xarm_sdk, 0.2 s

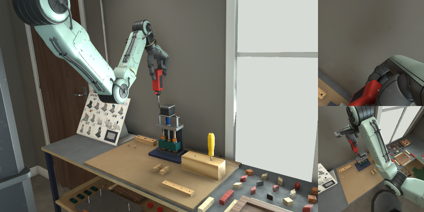R 691 215 437, -2 -2 -100, 98 18 -2, 36, tips 19 27 148, 31 82 150, 8 83 150, -14 52 68. Base. Camera -233 -786 641, 66 71 -26, 72 -69 -6
arm.set_servo_cartesian([691.0, 214.6, 436.6, -178.6, 1.0, 100.3])
arm.set_gripper_position(264)
arm.move_thumb(19.2, 27.2, 148.3)
arm.move_index(30.7, 81.7, 149.8)
arm.move_middle(8.4, 82.6, 149.7)
arm.move_ring(-13.5, 51.6, 67.5)
base.move(0.0, 0.0, 0.0)

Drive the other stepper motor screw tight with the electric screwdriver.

arm.set_servo_cartesian([691.1, 214.7, 434.5, -178.6, 1.0, 100.3])
arm.set_gripper_position(153)
arm.move_thumb(22.5, 58.9, 138.5)
arm.move_index(29.0, 65.8, 145.0)
arm.move_middle(7.4, 67.6, 143.8)
arm.move_ring(-13.5, 51.7, 67.5)
